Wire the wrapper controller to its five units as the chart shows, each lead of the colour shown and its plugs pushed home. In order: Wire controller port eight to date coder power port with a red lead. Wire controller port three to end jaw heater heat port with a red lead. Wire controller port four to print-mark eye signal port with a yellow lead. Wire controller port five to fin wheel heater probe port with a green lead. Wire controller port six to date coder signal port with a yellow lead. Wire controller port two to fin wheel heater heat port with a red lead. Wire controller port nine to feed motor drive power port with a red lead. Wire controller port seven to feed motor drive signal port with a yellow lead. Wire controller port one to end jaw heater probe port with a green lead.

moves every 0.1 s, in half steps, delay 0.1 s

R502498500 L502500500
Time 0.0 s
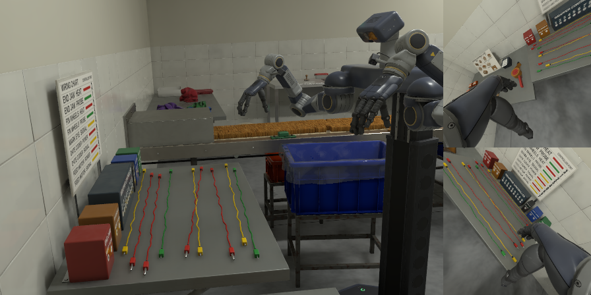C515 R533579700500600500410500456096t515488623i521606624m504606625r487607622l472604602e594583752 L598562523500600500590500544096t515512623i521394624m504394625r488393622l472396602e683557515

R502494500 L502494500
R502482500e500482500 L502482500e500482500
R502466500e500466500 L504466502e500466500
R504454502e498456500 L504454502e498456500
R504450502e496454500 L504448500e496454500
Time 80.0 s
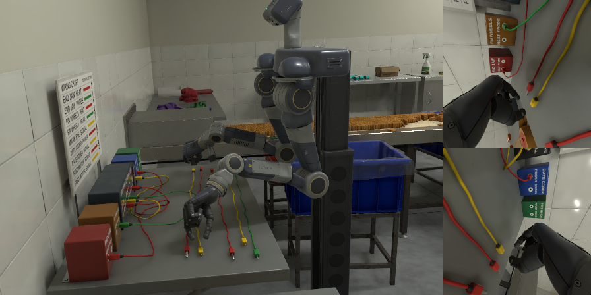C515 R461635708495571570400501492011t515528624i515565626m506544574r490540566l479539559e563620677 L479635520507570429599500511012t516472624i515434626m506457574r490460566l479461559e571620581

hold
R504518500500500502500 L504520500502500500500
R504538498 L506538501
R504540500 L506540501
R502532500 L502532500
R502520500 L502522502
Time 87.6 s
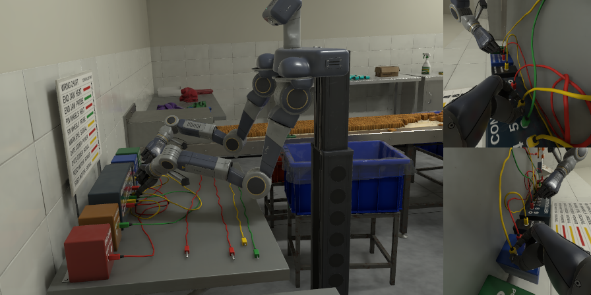C515 R409634689430572496509503400002t516534624i516558625m507545563r490542556l478542551e511611698 L417634611428570495508500400002t517466624i517443626m506455563r490457555l478458551e525616571

hold
hold
L494498495
hold
Rt501524491i504477490 Lt501477491i504523490r500500501
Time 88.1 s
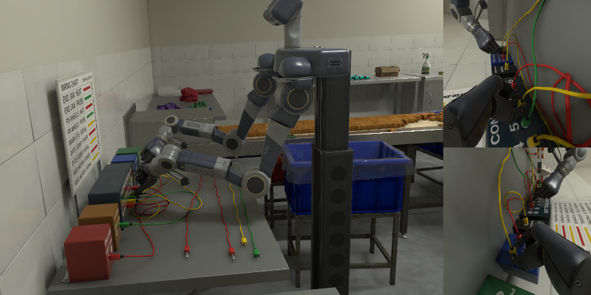C515 R409634688430572496509503400002t516534624i516558625m507545563r490542556l478542551e510610698 L417634611428570495507500400002t518466624i517443626m506455563r490457555l478458551e524615571

R494500499502498500500t502526489i505475488 L492500495t501474490i504526488
R492500499i505474488r500501500 L490500495500502500500t501474489
R490500499500498502500 L489498493
R484498501500494502500 L483500490500506502500r500500499
R474498504500488500500 L475500488500512502500
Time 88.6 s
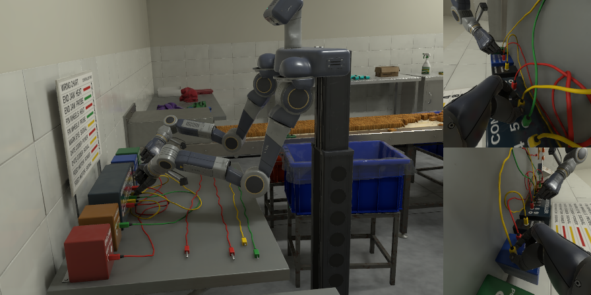C515 R409634688431572494511504401001t517535624i516558625m507545563r490543556l478542551e509610699 L416634611429570497505500400001t518465624i516443626m506455563r490457556l478458551e523615571

R474500502500496500500 L473500490500502502500
R478502498500512502500t498524490 L476502494500486502500t498476490i505527487
R484500497502514504500 L482500496500486502500
R484498501502502504500 L483498492500498502500t500475490
R484498503500494502500 L483498490500504502500
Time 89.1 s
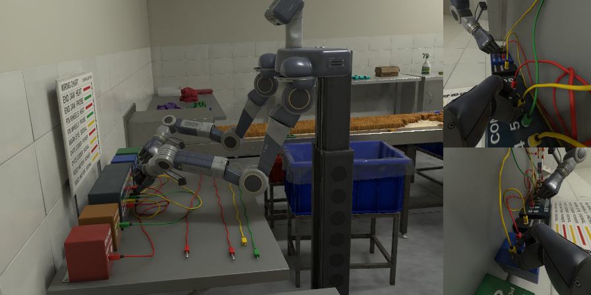C515 R407634688431572495511504401001t518535624i516558625m507545563r490543556l478542551e508609699 L415634611429570496506500400001t519466624i517443625m506455563r490457556l478458551e522614571

hold
hold
R490500499t498518493i503481492 L490500495t500482493i503519492
R498500500t499505498i501494498 L498500496t500495498i501506498
R500498500t500499500i500501500 L500500498t500501500i499499500
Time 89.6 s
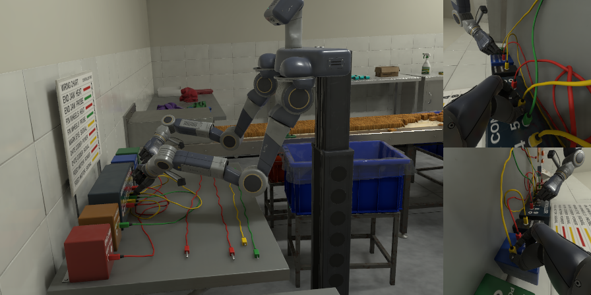C515 R407634689431572493513503401002t517535624i516558625m507545563r490543556l478542551e507608699 L415634611428570497504500400002t519466624i518443626m506455563r490457556l478458551e521614571

R502498500t501498500i500502500 L502498498t500502500i499498500
R504496500t500497500i500503500 L504496498t500503500i499497500
R506490501t499496500i499505500m500500501 L508490499t499504500i499496499m500500501r500500501
R516476499500504500500t498496500i499506500m500500502r500500503l500500503 L518476498t498506500i499494499m500500502r500501502l500501501
R526464500500510500500i499504500m500499507r500498506l500499504 L527464492500496500500t497503501i499496500m500501507r500502506l501502505
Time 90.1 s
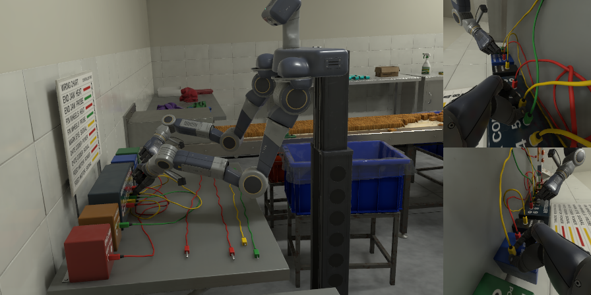C515 R407633689430572494513503401009t517530624i515563626m507545563r490543556l478542551e508609699 L415632611428570497505500400009t519470624i516438625m506455563r490457556l478458551e523615571

R530468505500522500500t498499500i500501500m500497506r500496505l501498506 L526468482500490500500t497501500m500501505r500501504l500502504
R526478506500532502500m500499506r500498505l500499503 L523482472500484500500t498499500m500502505r500503504l500500504
R522490506500534502500m499501504r500499504 L526492458500476500500m500501504r500502504l500501504
R518494504500534500500m499501504r500501503l500500502 L531494447500470500500l501501504
R518494506500534500500r500500502 L531494447500472500500m500500502
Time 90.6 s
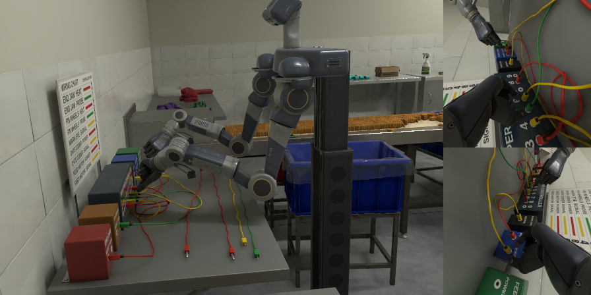C515 R414627691431571511487503401011t515528624i515566626m506544572r490540564l478540557e517615695 L422627603430569486520500402011t515472624i515434626m506458571r490461564l478461558e529618571

R520494506500534502500 L528494452500474500500m500499502r500499501
R520496506500536502500m500500501 L524494454500474500500r500499501
R520496506500536502500l500499501 L524496454500474500500r500499501
R519494508500536502500 L524496456500476500500m500499501
R519494508500536500500l501499501 L524496456500476500500
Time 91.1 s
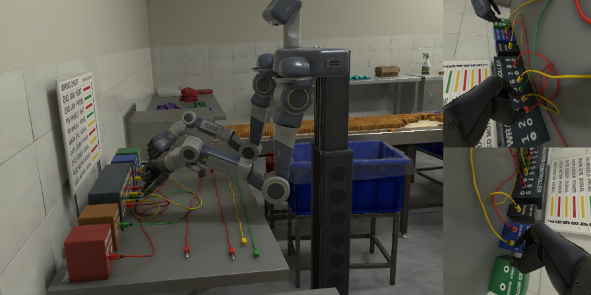C515 R419626694438571534455502411011t515528624i515566626m506544574r490540566l478539559e527619689 L430626589435570469544501410011t515472624i515434626m507457573r490460566l479461559e540621572

R521496508500536500500 L526496454500474500500
R523498508500536502500 L526496452500474500500
R527500510500536502500 L529498450500472500500
R529500511500536500500 L531500447500470500500
R535500513500536500500 L531500443500470500500
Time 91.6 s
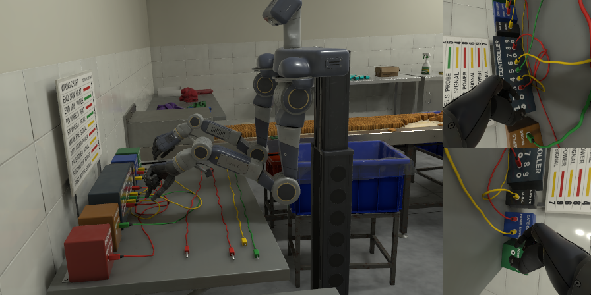C515 R426625698453571553427502432011t515528624i515565626m506544574r490540566l479539560e535621684 L437625575445570454565501424011t515472624i515435626m507456574r490460566l479461559e548622573

R539502514500536502500 L533502441498468498500
R545506516500536502500 L538506437498466498500
R549508518500534500500 L540508435500464500500
R553510519500530500500 L542512434500462500500
R557512519500528500500 L542514434500462500500
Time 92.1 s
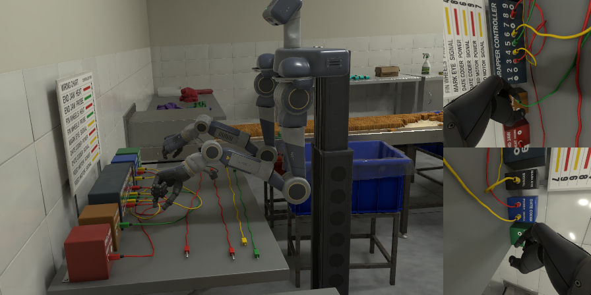C515 R438627703472571565408501460011t515528624i515565626m506544574r490540566l479539560e544622681 L448627557464570439586501449011t515472624i515435626m507456574r490460566l479461559e556622575

R560516520500526500500 L540516433500464500500
R564516520502524500500 L540516433500464500500
R566516520502522500500 L542516434500464500500
R566518520500522500500 L542516434498464500500
R564518522500524500500 L542518436498464500500
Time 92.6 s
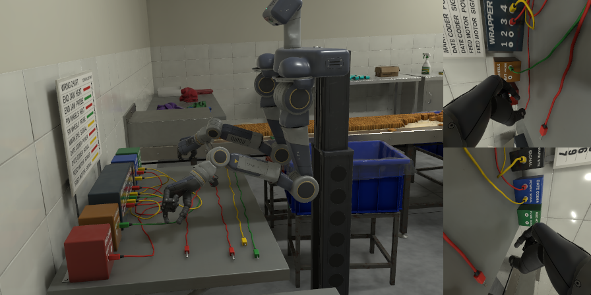C515 R456631708487570570402500482011t515528624i515565626m506544574r490540566l479539560e558621678 L460631537487570430598501483011t515472624i515435626m507456574r490460566l479461559e562622576

R560516520500522500500 L540516437500466500500
R549512514500516500500 L531512451500474500500
R533508511500512500500 L519508468500482498500
R519504508 L512504483500490498500
R510502503500504500500 L507500491500496500500
